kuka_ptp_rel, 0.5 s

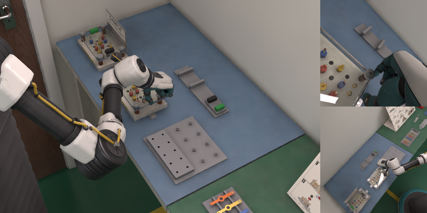R joints -14 43 102 9 -64 61, 376 -499 63, 0 0 -100, 72 -69 0, 23, tips 15 23 124, 13 78 125, 6 43 74, -10 40 66, -21 39 59. Torso joints 447. Base. Camera -648 -618 1145, 67 7 -74, 10 -99 -1

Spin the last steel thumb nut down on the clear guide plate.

PTP_REL {A1 -1.47, A2 -0.25, A3 1.91, A4 -0.96, A5 -0.70, A6 1.12}
GRIP(14.3)
SET_index({index_x 1.4, index_y -5.5, index_z -0.1})
